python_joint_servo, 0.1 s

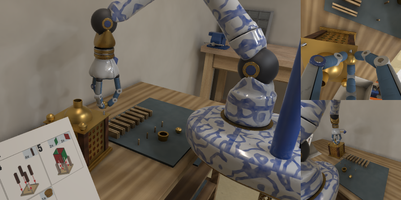R joints 9 37 50 104 -35 55 -113, 463 211 191, 1 0 -100, -98 20 -1, 19, tips 0 -17 146, 15 9 147, -16 10 146. Torso joints 576. Base. Camera -58 820 542, 46 -80 -39, -85 -52 6
arm.servo_j([0.165, 0.644, 0.872, 1.816, -0.604, 0.964, -1.974])
arm.gripper.move(0.019)
arm.move_thumb(0.000, -0.017, 0.146)
arm.move_index(0.015, 0.009, 0.147)
arm.move_middle(-0.016, 0.010, 0.146)
torso.move(0.576)
base.move(0.000, 0.000, 0.000)

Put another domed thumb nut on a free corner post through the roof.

arm.servo_j([0.159, 0.653, 0.864, 1.819, -0.612, 0.953, -1.968])
arm.gripper.move(0.004)
arm.move_thumb(0.000, -0.006, 0.140)
arm.move_index(-0.001, 0.000, 0.138)
arm.move_middle(0.000, 0.001, 0.137)
